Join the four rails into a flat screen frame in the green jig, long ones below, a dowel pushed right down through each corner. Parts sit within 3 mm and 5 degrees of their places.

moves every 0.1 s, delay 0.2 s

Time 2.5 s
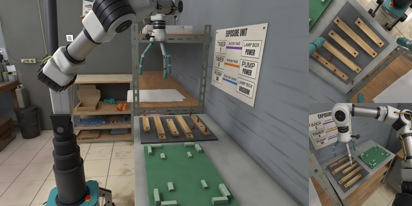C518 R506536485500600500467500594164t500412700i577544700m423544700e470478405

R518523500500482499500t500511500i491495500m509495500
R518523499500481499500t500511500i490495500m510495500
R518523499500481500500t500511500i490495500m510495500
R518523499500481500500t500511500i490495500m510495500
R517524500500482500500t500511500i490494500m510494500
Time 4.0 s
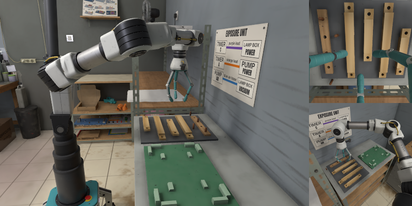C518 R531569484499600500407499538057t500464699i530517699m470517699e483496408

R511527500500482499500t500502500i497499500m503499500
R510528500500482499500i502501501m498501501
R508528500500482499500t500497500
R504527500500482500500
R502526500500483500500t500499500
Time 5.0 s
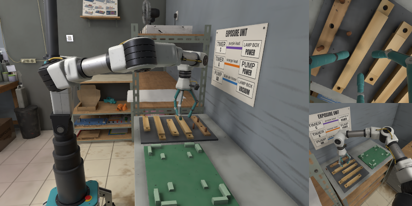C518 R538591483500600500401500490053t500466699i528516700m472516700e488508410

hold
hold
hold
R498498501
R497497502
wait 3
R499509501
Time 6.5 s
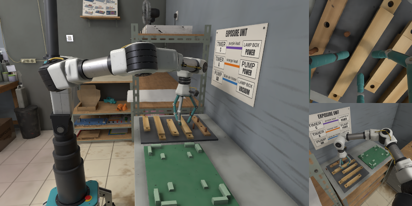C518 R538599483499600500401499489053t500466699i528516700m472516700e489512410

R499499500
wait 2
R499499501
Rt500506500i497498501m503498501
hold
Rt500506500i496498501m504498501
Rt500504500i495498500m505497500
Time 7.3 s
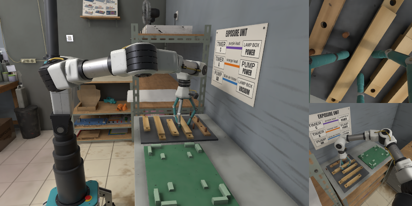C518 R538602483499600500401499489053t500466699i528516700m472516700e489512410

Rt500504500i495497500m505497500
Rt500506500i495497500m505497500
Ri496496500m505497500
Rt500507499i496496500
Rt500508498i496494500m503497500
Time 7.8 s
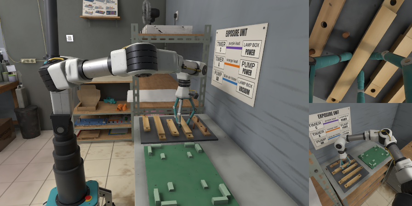C518 R538602483499600500401499489039t500473700i522513701m478513701e489512410

Rm501497500
Rt500508498
Ri498495499
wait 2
R498486500
R499473498
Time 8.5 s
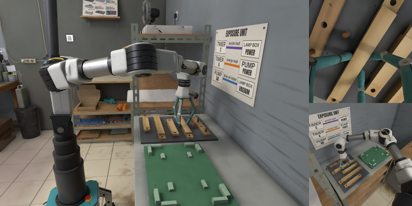C518 R538601483499600500401499489037t500474700i521513702m480514702e489512410

R500460485
R500457470
R500466452
R500477440
R501489434e476502457
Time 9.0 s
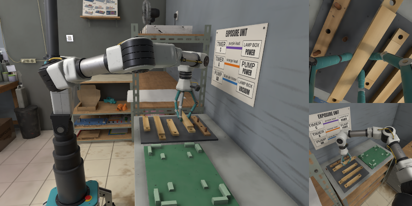C518 R538591479500600500401500489037t500475700i521513702m480514702e487509406

R501495433
R501498433
R501499433
R501499433
R501498433
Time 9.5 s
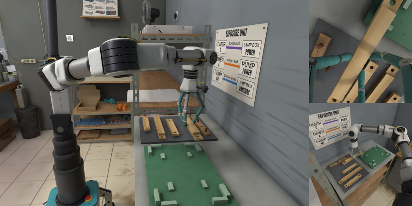C518 R539586449499600500401499489037t500475700i521513702m480514702e477509388

R501498433
R501498433e475510474
R501498433e476508477
R501499433
R501503434
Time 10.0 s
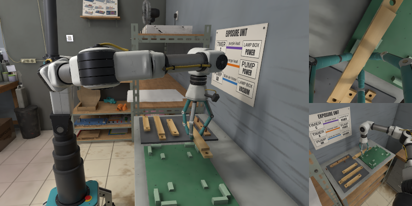C518 R541586419499600501401499489037t500475700i521513702m480514702e465514374

R500509438
R500516452
R500519469
R499515485
hold
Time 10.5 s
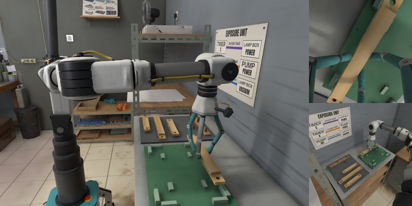C518 R542590393499600501401499489037t500475700i521513702m480514702e457519366

hold
hold
hold
hold
hold
R500500502500500501500
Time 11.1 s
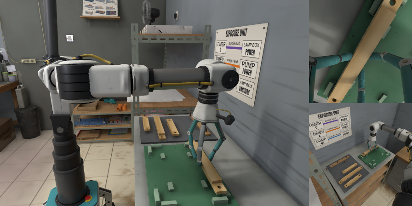C518 R542593391499600500401499489037t500475700i521513702m480514702e456520365

R501502502500501503500
R500504502
R499506501499501502500
R498507500
R499508500
R499509501
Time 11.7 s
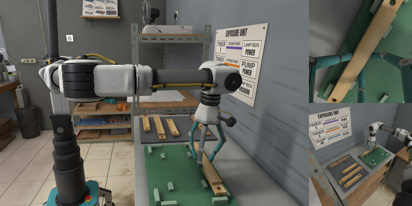C518 R542595391496600500401496490037t500475700i521513702m480514702e458520366

R499508501
hold
hold
hold
R499499501t500501500i498496500m501497500
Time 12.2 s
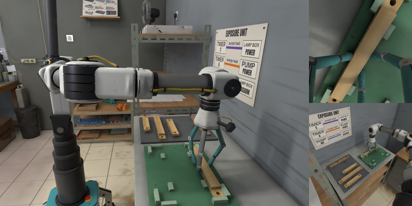C518 R542599391496600499401496490037t500475700i521514702m480514702e458521367

Rt500501500i499499500m500499500
Rt500499500i501500500m499500500
Rt500499500i501501500m499501500
Rt500498500i502501500m498501500
R498496501t500498500i503501500m497501500
R498485502t500495500i507502499m494502499
R496473505t500491499i509503498m491503498e500491502
R491463519t500494499i505502498m494501498
R484462536t500499500i502500499
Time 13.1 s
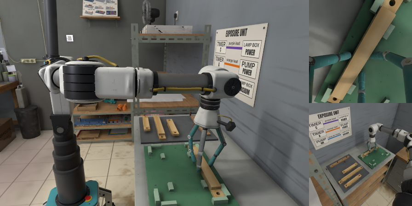C518 R542597391496600499401496490048t500470700i526516702m475517701e458521367

R478470552i499499499m500499499
R475482560500500500500m501499500
R473492564
R472496565501500499500e507493507
R472498565
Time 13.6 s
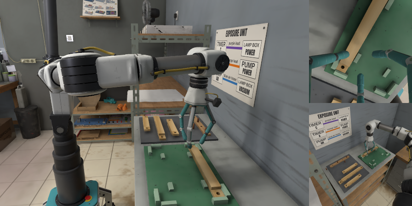C518 R535585409497600499401497490054t500467700i529517700m471517700e458517367

R472498565501499499500
R472499565
R473499566
R473499565e521490522
R473498565e521487524
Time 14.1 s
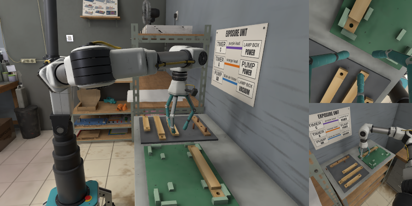C518 R525584433499600499401499490054t500467700i529517700m471517700e462513371

R472499565501500499500e522486528
R472501565e523487531
R473505564
R474511560
R480517546
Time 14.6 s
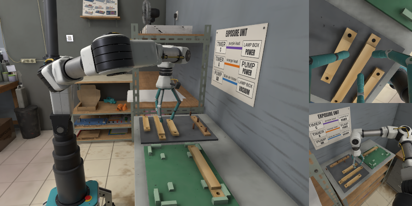C518 R513584461499600499401499489054t500467700i529517700m471517700e472507384

R486521531
R493516515
hold
hold
hold
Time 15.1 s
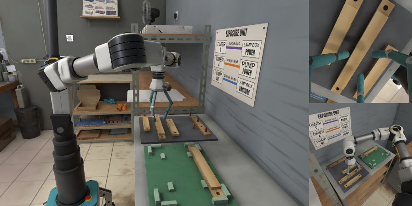C518 R506592480499600499401499489054t500467700i529517700m471517700e481506396

R499509500500499499500
R499519501
R499526500
R500524501e503508501
R499516501
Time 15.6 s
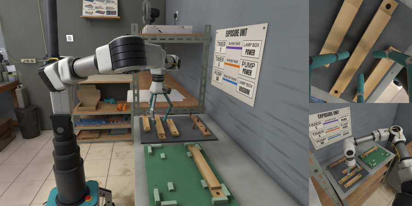C518 R506596480500600500401500489054t500467700i529517700m471517700e481508396

hold
hold
R499499500
R499499500
hold
hold
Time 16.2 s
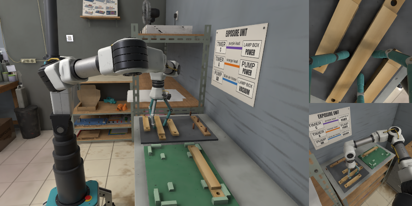C518 R506602480500600500401500489054t500467700i529517700m471517700e482509397

Rt500507500i497498502m504498502
hold
Rt500507500i496498501m505497501
Ri494496500m507496500
Rt500504499i493496499m507496499
Rt500505498i493496499m507495498
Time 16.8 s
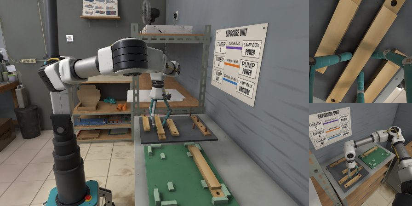C518 R506602480500600500401500489044t500474700i526515701m475515702e482509396

Rt500507498i493495499m508493498
Rt500509498i495494499m506493498
Ri498495500m504494499
Ri500495499m501494499
Rt500508499
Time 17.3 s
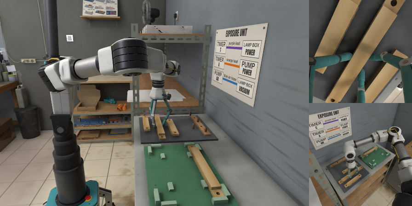C518 R506602480500600500401500489035t500474699i519513701m482513701e482509396

hold
hold
R499486501
R499473498
R499460485
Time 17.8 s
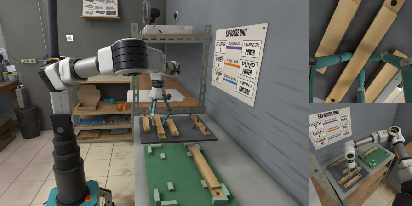C518 R506602480500600500401500489035t500474700i520513701m481512701e482509396

R498457469
R497465451
R497477440e463509451
R497489435e459515449
R497496433e457518452
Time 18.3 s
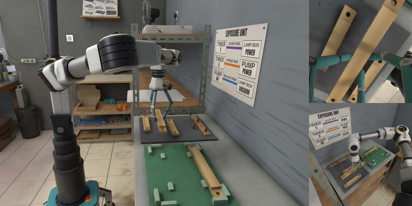C518 R506587468500600500401500489035t500474700i520513701m481512701e475507387

R497498433
R497499433
R497499432
R497499432
R497498432
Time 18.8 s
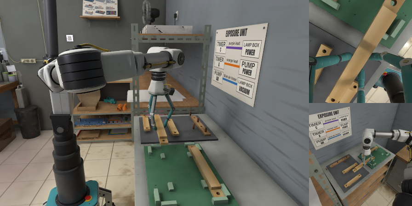C518 R505586439500600501401500489035t500474700i520513701m481512701e457515367

R497498433
R497499433
R497500433499501500500
R497504434
R497509438e468525491
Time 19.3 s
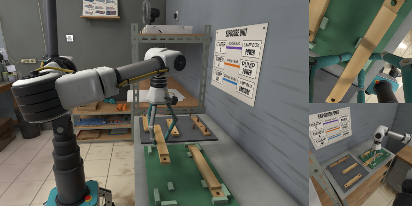C518 R505586409500600501401500489035t500474700i520513701m481512701e438528354

R498516452
R498519468
R498514485
hold
hold
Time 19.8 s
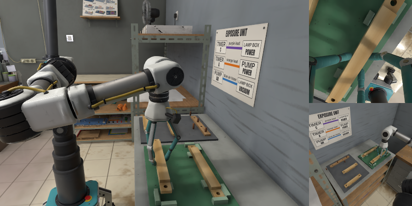C518 R505592387500600501401500489035t500474700i520513701m481512701e426537350

R499499502
hold
R499499501
R499501501500499501500
R499503501500499502500
R500506501
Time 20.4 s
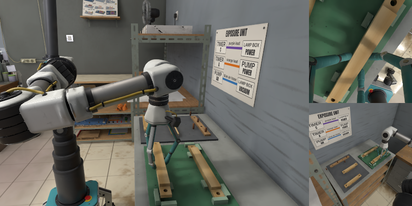C518 R504593386500600500401500489035t500474700i520513701m481512701e425538350

R499507501
R499508501
R498509501
R499509501
R498508501
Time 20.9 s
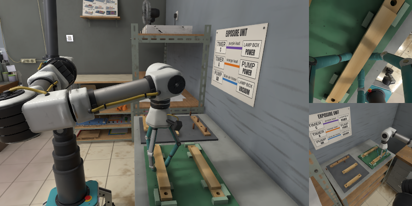C518 R504596386498600500401498488035t500474700i520513701m481512701e425537350

R499504501
hold
hold
Rt500501499i499496499m501495499
Rt500501500i500499500m500498500
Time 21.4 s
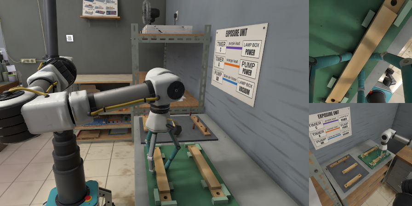C518 R504599387498600500401498489035t500474700i520513701m481513701e425537350

Rt500499500i501500500m499500500
Ri502501500m499501500
Rt500499500i502501500m498501500
R499496501t500498500i503501500m497501500
R499486501t500495500i506503500m493503500
R499474505t500492499i508504499m491504499
R502465517t500496500i506502499m493503499
R505462532i502500499m497501499
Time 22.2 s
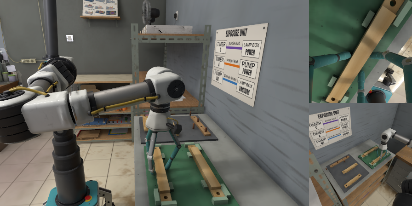C518 R505597387498600500401498488047t500468700i525516701m476516701e425537350

R509469548t500502500
R511479558
R512490564m500499500e538472517
R513495565e539471520
R512498566e539469522
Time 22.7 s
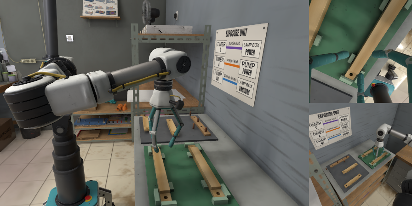C518 R507585400498600500401498488054t500466700i529517700m471517700e435530353

R512499565
R513499565501501499500
R512499565
R513499565
R512499565501500499500
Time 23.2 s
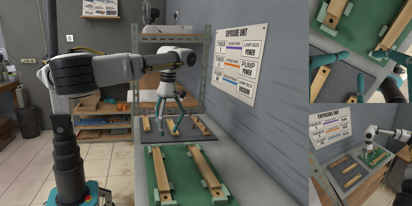C518 R514585431498600499401498489054t500467700i529517700m471517700e454517364

R513499565e538481542
R512500565
R512505563500500499500
R511511559
R508518545
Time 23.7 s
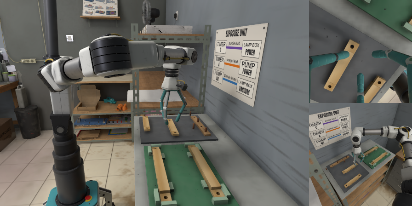C518 R520585459499600500401499489054t500467700i529517700m471517700e471508382

R505520529
R501515513501500499500
R500507505
hold
hold
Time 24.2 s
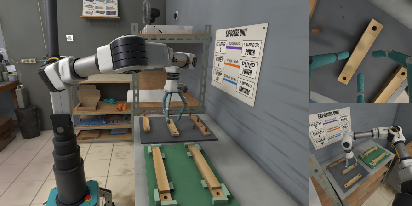C518 R523592474499600499401499489054t500467700i529517700m471517700e482508396

hold
R498509501
R498518500
R498525500
R499524500
R499516501
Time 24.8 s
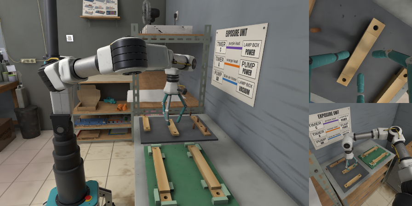C518 R523595474500600500401500489054t500467700i529517700m471517700e482509396

hold
hold
hold
Rt500506500i494497500m506497500
Ri496498501m504498501
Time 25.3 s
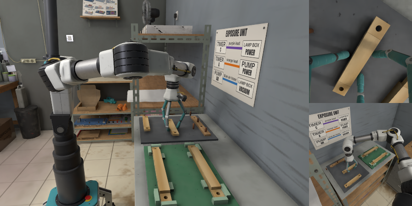C518 R523602474500600500401500489054t500467700i529517700m471517700e483512396

Rt500506500i496498501m504498501
Rt500504500i496497501m504497501
Ri495497500m505497500
Rt500505500i495496500m506496500
Rt500507499i494496500m506496499
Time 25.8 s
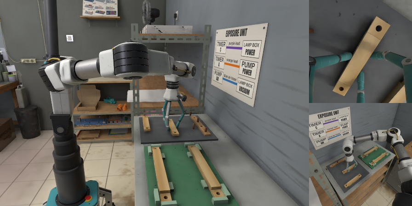C518 R523602474500600500401500489041t500473700i523514701m477514701e483512396

Rt500509498i496496499m504496499
Ri498496500m502496500
Ri500496500m500496500
Rt500509498i501496500m499496500
hold
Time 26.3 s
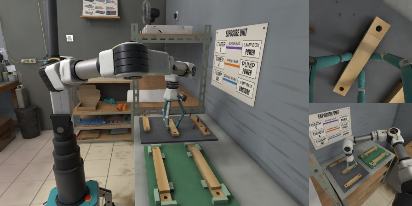C518 R523602474500600500401500489036t500475700i520514701m480514701e483512396

hold
R498486500e497493498
R498472497500501499500
R499459486500507499500
R499458472500513500500
R501467457500519501500
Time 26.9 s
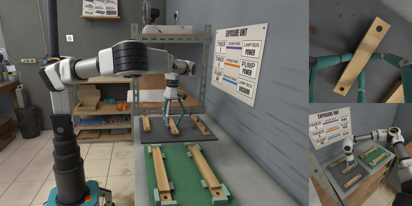C518 R523598474500600500401500489037t500475700i521514702m479514702e482510396

R501479448500522501500
R501489443499524501500
R501495441499524501500e472507466
R501497440499524501500
R501498440499524501500
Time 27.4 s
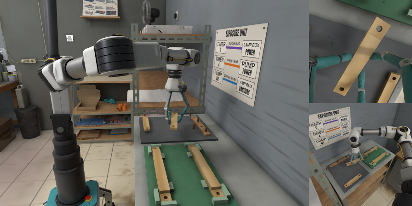C518 R523586456500600501401499515037t500475700i521514702m479514702e472509383

R501498440499524501500
R501499440498524501500
R501499441498524501500
R501498441498524501500
R501498441499524501500
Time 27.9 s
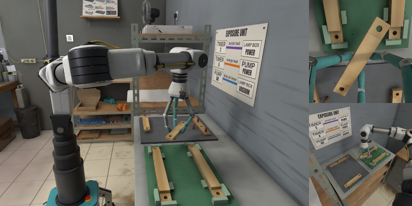C518 R525586430498600500413498549037t500475700i521514702m479514702e460514369

R501498440499524501500e478511484
R501499440498524501500
R501499440498524501500
R501499440498524501500
R501498440498524501500
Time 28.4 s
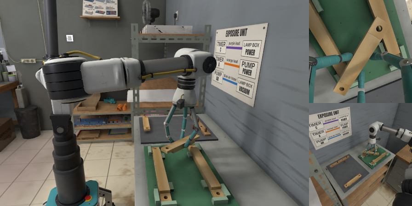C518 R526586406496600500434497575037t500475700i521514702m479514702e450519361

R501498440498524501500
R500499441498524500500
R501503442498524500500
R500507444498522500500
R500513455498516501500
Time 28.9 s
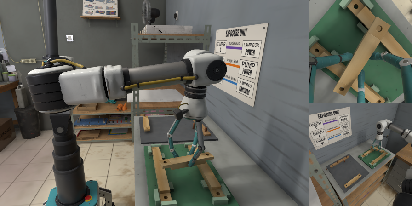C518 R527586380495600500464498593037t500475700i521514702m479514702e444524357

R500517469498509500500
R499514484
hold
hold
hold
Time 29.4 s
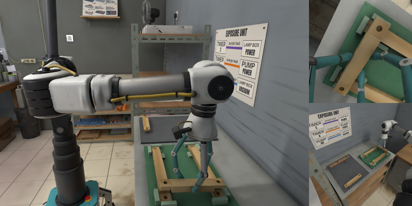C518 R528592359494600500489500599037t500475700i521514702m479514702e442526356

hold
hold
R500503500502500500500
R500507500503500501500
R500510500503500501500
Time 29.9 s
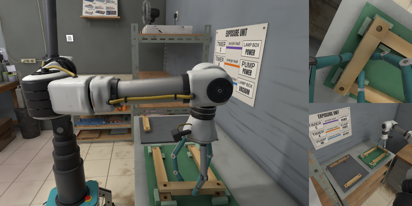C518 R528592359494600499489500599037t500475700i521514702m479514702e442526356

R500508501
hold
R499501501
R500500501
R501499501500500499500
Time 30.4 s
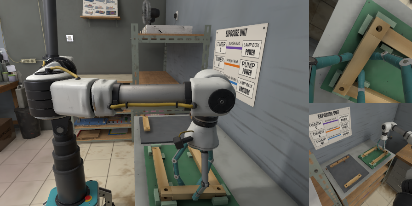C518 R528596359493600502489497599037t500475700i521514702m479514702e443526357

R500499501500500498500
R499499501501500497500
R498500501501500496500
R498500501501500495500
R498502502
